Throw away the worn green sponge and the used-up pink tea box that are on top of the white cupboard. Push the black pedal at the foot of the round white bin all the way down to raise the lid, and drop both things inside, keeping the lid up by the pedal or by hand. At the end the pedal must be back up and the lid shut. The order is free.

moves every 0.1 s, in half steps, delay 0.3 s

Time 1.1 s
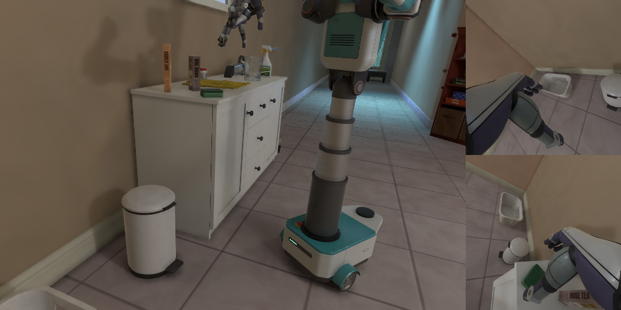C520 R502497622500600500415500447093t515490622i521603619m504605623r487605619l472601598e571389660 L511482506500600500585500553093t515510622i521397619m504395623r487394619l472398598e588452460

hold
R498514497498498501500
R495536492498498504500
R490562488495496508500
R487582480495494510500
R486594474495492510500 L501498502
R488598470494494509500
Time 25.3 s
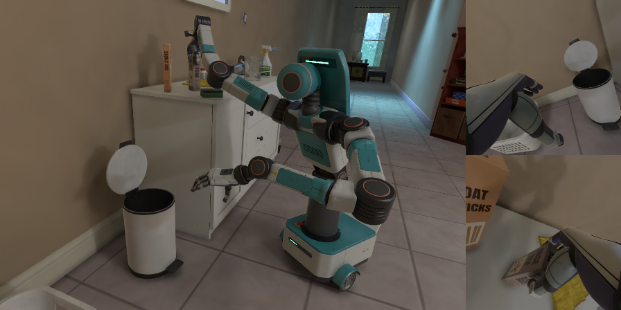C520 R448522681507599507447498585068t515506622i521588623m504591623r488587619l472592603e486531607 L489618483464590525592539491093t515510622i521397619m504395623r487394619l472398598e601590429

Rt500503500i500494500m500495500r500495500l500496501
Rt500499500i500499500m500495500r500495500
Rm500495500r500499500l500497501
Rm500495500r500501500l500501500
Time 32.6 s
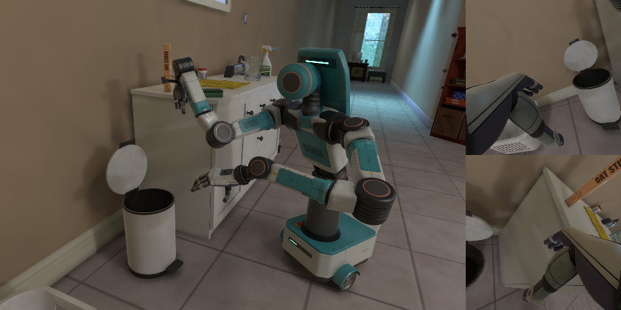C520 R446568595512599501463503593093t515490622i522603619m504605623r487606619l472601599e492583548 L489618483464590525592539491093t515510622i521397619m504395623r487394619l472398598e601590429

R554440570e489440516
R555452576503502498500
R556468585
R556480585503502501500
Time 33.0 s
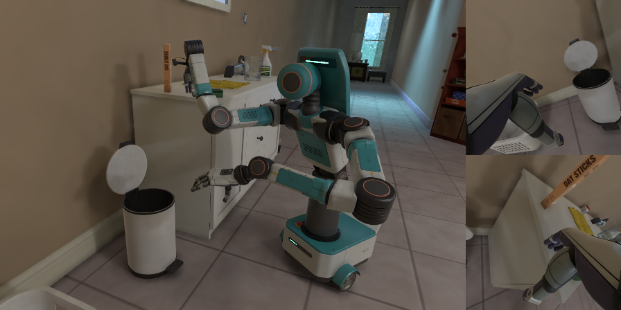C520 R456550608513599502465502594093t515490622i522603619m504605623r487606619l472601599e489569550 L489618483464590525592539491093t515510622i521397619m504395623r487394619l472398598e601590429

R548492576
R540500563503500501500
R529504546
R519504530
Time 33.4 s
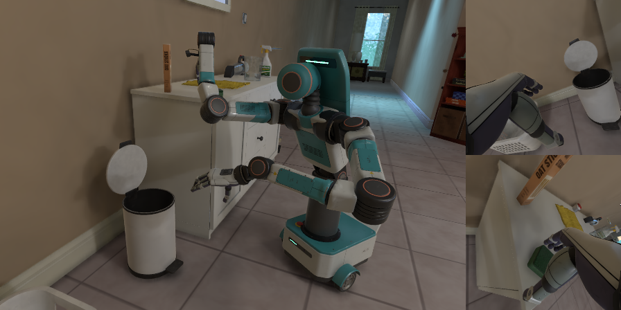C520 R468543625514599504467501594093t515490622i522603619m504605623r487606619l472601599e485561558 L489618483464590525592539491093t515510622i521397619m504395623r487394619l472398598e601590429

R510502515
hold
hold
hold
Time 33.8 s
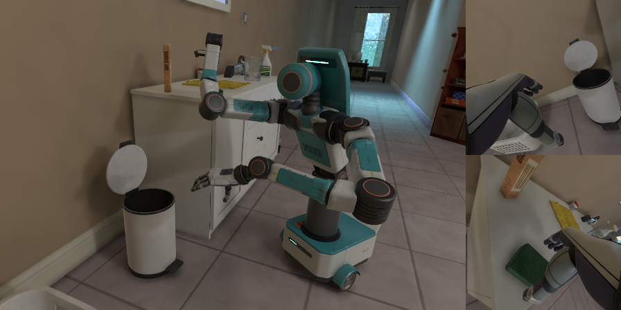C520 R475543636513599505466500594093t515490622i522603619m504605623r487606619l472601599e483559563 L489618483464590525592539491093t515510622i521397619m504395623r487394619l472398598e601590429

R502522499t500504500i500497501m500497500r500495500l500498501
R503544501t500508500i500494502m500494500r500492500l500495503
R503550501t500511500i500491503m500490500r500489500l500493504
R504544500t500511500i499490503m500489500r500489500l500493503
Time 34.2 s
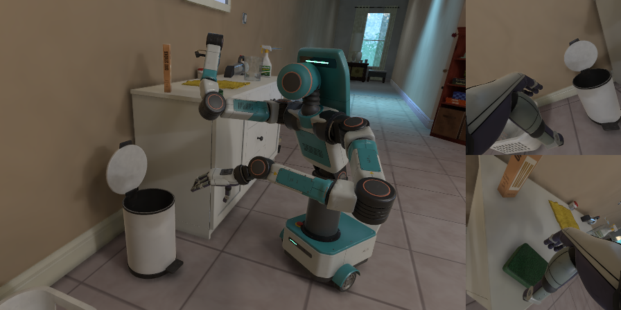C520 R475544636514599505467500594093t515490622i522603619m504605623r487606619l472601599e483559563 L489618483464590525592539491093t515510622i521397619m504395623r487394619l472398598e601590429

R503534501t500511500i499489502m500489500r500489500l501493503
R501524502t500511500i500489501m500490499r500489500l501492503
R503512501t500510500i500489501m500489500r500489500
Rt500508500i500489500m500489500r500488500l500493502
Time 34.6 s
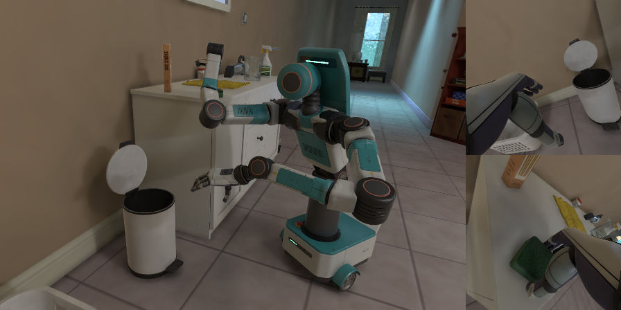C520 R476555636514599505466500594077t515502622i521593622m504594623r487593619l472594602e484567561 L489618483464590525592539491093t515510622i521397619m504395623r487394619l472398598e601590429

Rt500508500i500488500m500488500r500488500l500492502
Rt500508500i500487500m500488500r500488500l500491502
Rt499500500i500498500m500499499r501495500l500493502
Rt500507499i500496500m500498499r501495500l500493501
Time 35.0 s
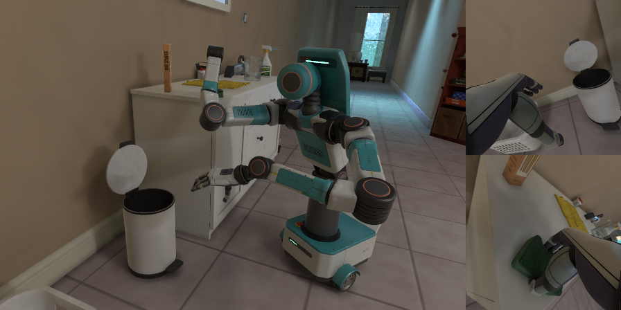C520 R476556637513599505466500594060t515509622i521584623m504583623r487583619l472586605e484570560 L489618483464590525592539491093t515510622i521397619m504395623r487394619l472398598e601590429

Rt500513499i500493500m500497499r500496500l500494501
Rt500515498
Rt500513498i500491499m500495499r500495500l500497500
Rt500514498i500491499m500494499r500494500l500496500
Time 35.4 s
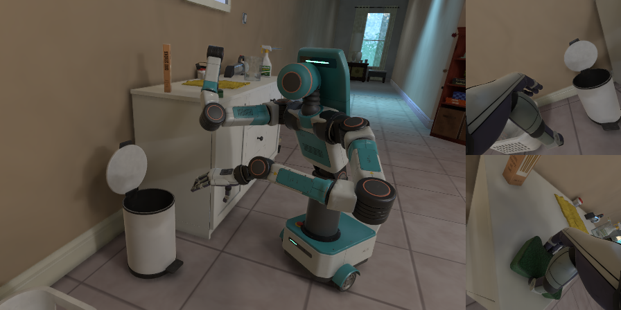C520 R476557637514599505466500594054t516510622i521579623m504578623r488576620l472577607e484570560 L489618483464590525592539491093t515510622i521397619m504395623r487394619l472398598e601590429

Ri500491499m500494499r501494500l500496500
hold
Rt500512498i500493499m500496500r500495499l501497500
Rt500513498i500493499m500496500r500495499
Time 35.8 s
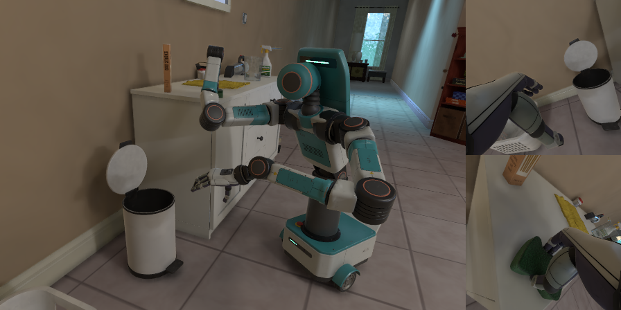C520 R476557637514599505466500594042t516516622i521573623m504573622r487572620l472572608e484570560 L489618483464590525592539491093t515510622i521397619m504395623r487394619l472398598e601590429

R500498500m500496500l500497500
R498484494i500493499m500496499
R496468486501500502500t500513498m500496499r500496500
R481460467505498504500i500493499m500496499r500496500l500498500
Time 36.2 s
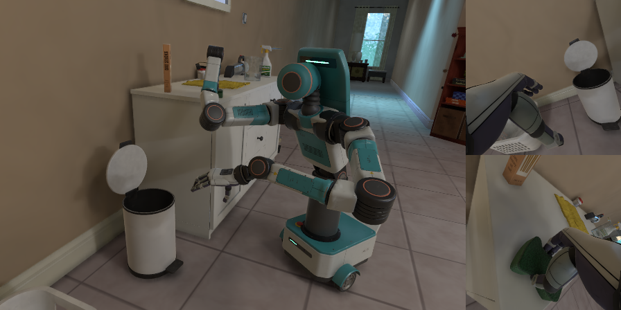C520 R476557637514599505466500594038t516518622i521571623m504570623r487569620l473569608e484570560 L489618483464590525592539491093t515510622i521397619m504395623r487394619l472398598e601590429

R464462447508496505500i500493499
R445476428510494505500t500513497m501496499r500496499l501498500
R435492420512494504500i500493499
R431506416511494507500m500496499l500498500
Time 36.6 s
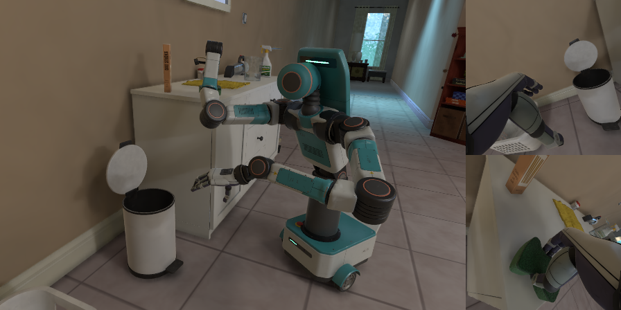C520 R473550631512599507466497594036t516518622i521569623m504569623r487567620l472567608e484567559 L489618483464590525592539491093t515510622i521397619m504395623r487394619l472398598e601590429

R432518418511494507500t500513497r501496499e517552478
R435534423510494508500i500493499m500496499e511568495
R438552432507494507500e510574505
R445570443504496507500e514578510
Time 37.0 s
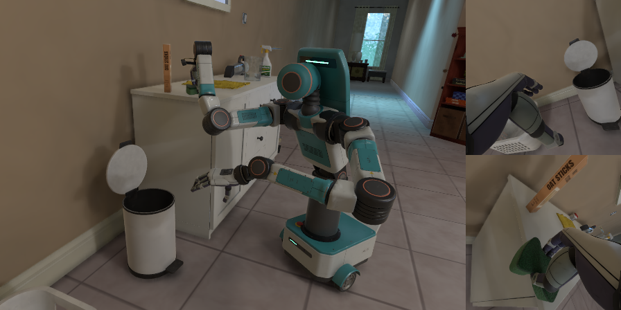C520 R461549616508598516462489592034t516519622i520568623m504568622r487566620l473566608e489572550 L489618483464590525592539491093t515510622i521397619m504395623r487394619l472398598e601590429

R452584454503496505500t499511498l501499500e518580510
R459592462500496504500t499510498i500495499e522580512
R461592465m500497500e525574513
R462594470499498503500t499509499l500499500e525566513
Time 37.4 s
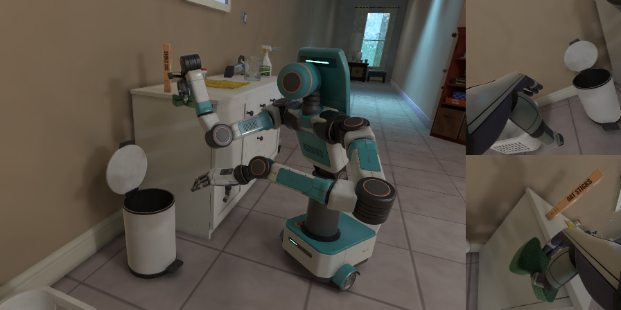C520 R445562600502597523459480589033t517520622i520568623m504567622r488565620l472565608e492588551 L489618483464590525592539491093t515510622i521397619m504395623r487394619l472398598e601590429

R463598471t499509499i500495500e524562516
R465598470497500502500t499508499i500496500r500496500e525556517
R466596472l500498500e524550516
R466596472498498504500t499509499r500495500e525544513
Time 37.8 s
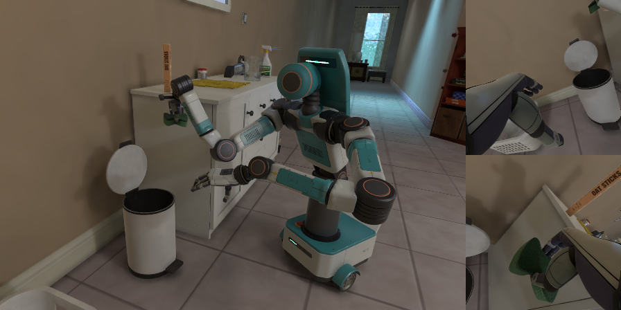C520 R437583592500597523458479588035t516518622i520568623m504567623r488565620l473564608e497604553 L489618483464590525592539491093t515510622i521397619m504395623r487394619l472398598e601590429

R465598470t499508499e523540514
R465594470497498502500t499507499e520530509
R465596470i500496500e515528516
R466598469498498504500t499508499e511526521
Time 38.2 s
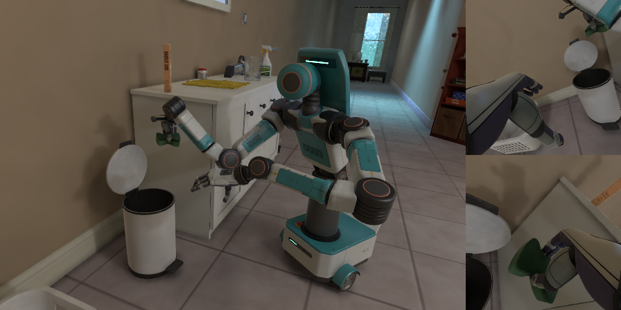C520 R429605586498598522458479588037t516516623i520569623m504567623r487563620l472563608e502616557 L489618483464590525592539491093t515510622i521397619m504395623r487394619l472398598e601590429

R467598471e511520514
R467596471t499508499m500498500
R468596468498498504500
R468596468i501497500
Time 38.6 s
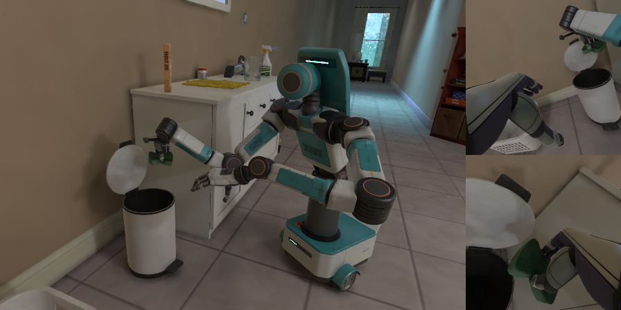C520 R422624580497598521458480588039t516514623i520569624m504567623r487563620l472563608e506622560 L489618483464590525592539491093t515510622i521397619m504395623r487394619l472398598e601590429

R471594469498498504500
R474582474
R480566475499498503500
R484546482
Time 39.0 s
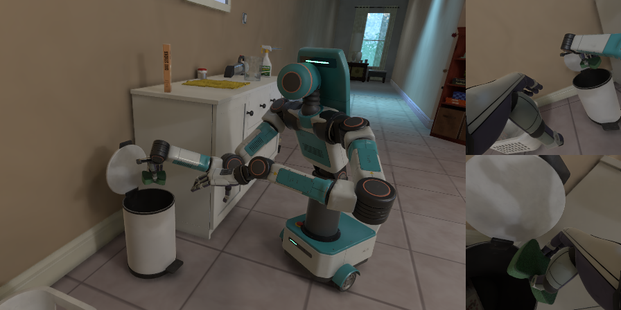C520 R413648572495598520457480588040t516513623i521568623m504567624r487563620l472563608e507623561 L489618483464590525592539491093t515510622i521397619m504395623r487394619l472398598e601590429

R491530489499498503500
R495512496
hold
R500498500
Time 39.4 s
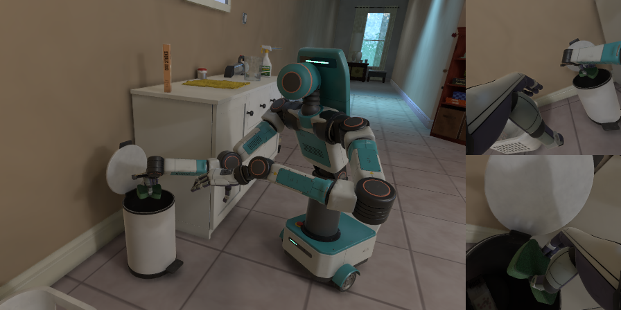C520 R409662568493598520456479588040t516513623i521568624m504567624r487563620l472563608e504620561 L489618483464590525592539491093t515510622i521397619m504395623r487394619l472398598e601590429

hold
Rt499509499i500498499m500498499r500498499
R501500502t499501500i500507500m500507501r500508502l499509500
R501502502t499488501i500523499m500523502r500524503l497522498
R500502500t499480500i500529497m500529501r501534501l499532493
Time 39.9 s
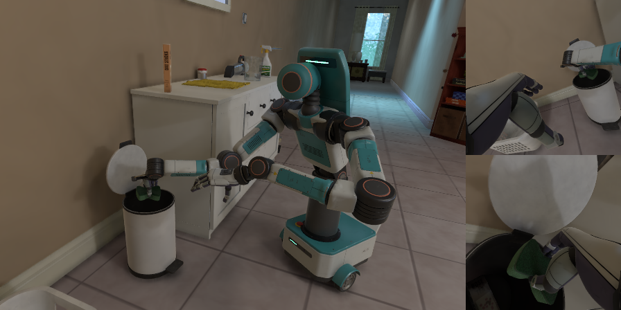C520 R409663567492598519456479587040t516513623i521568624m504567624r487563620l472563608e503620561 L489618483464590525592539491093t515510622i521397619m504395623r487394619l472398598e601590429

R500500500t500482499i500524496m500531498r501529498l499527492
Rt500486497i500517495m500519497r501520496l501515494
Rt500494499i500508498r500512497l502508496
R500500500t500498499m500502499r500506498l501505497
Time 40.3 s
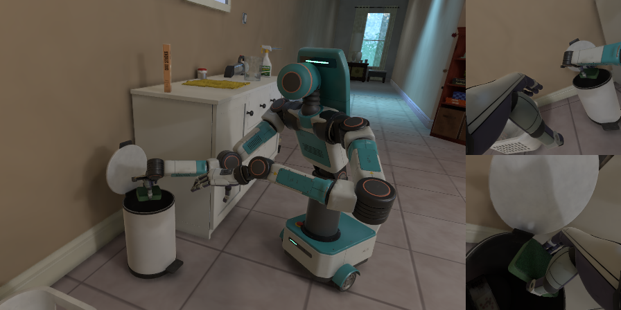C520 R409664567492598519456479587079t515498624i521592622m504591626r487590623l470588605e503620561 L489618483464590525592539491093t515510622i521397619m504395623r487394619l472398598e601590429

R500496500
R499472498501496502500t500501500
R496444498499490503500
R495418496499486503500
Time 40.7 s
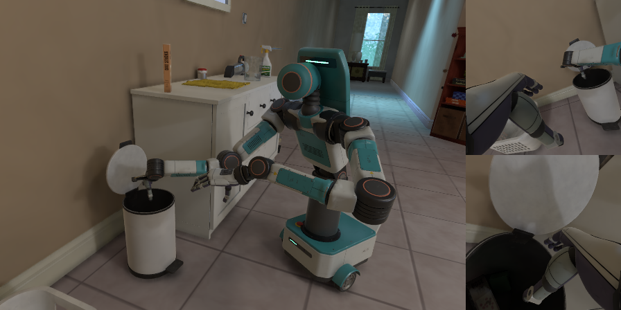C520 R409664567492598519456479587093t515489622i522604619m504605623r488606620l472600599e503620561 L489618483464590525592539491093t515510622i521397619m504395623r487394619l472398598e601590429

R494402494499482503500e502504503
R493396493498480504500e495500510
R491394494498480504500e490494506
R491394494499480503500e486484500
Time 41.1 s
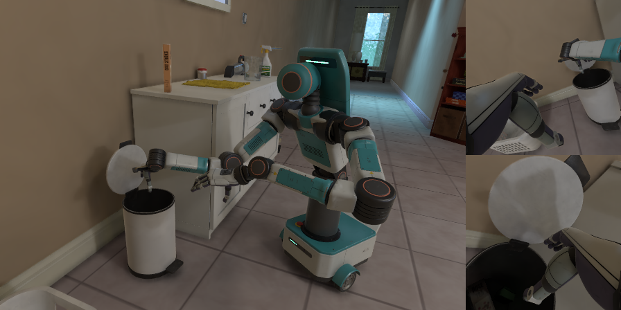C520 R408653567490598519451479584093t515490622i522604619m504605623r488606619l471601599e505621560 L489618483464590525592539491093t515510622i521397619m504395623r487394619l472398598e601590429

R493394493499478503500
R491392494499478506500
R488394496499480506500
R472402508499480503500e460456516
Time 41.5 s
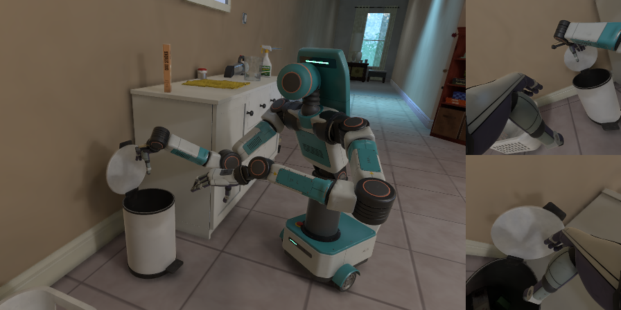C520 R406630565484598516439478576093t515490622i522604619m504605623r488606619l471601599e503620561 L489618483464590525592539491093t515510622i521397619m504395623r487394619l472398598e600590429

R452414521499482503500e447448540
R432444538498484504500e445446559
R421472547498488504500e454448555
R431512544498492501500
